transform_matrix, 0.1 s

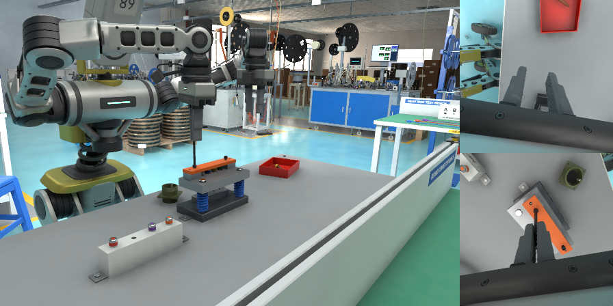R 457 -18 991, 0 0 -100, -92 38 0, 5. L 375 310 1021, 0 0 -100, 100 -1 0, 30. Base. Camera 1032 -566 1143, -63 74 -24, 75 66 2
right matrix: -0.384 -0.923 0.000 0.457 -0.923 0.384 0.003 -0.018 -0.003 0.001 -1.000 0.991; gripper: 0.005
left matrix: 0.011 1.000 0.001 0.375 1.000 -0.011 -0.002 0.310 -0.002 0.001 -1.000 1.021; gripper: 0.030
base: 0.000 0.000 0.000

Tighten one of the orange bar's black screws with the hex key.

right matrix: -0.794 -0.608 -0.001 0.459 -0.608 0.794 -0.002 -0.019 0.002 -0.001 -1.000 0.990; gripper: 0.000
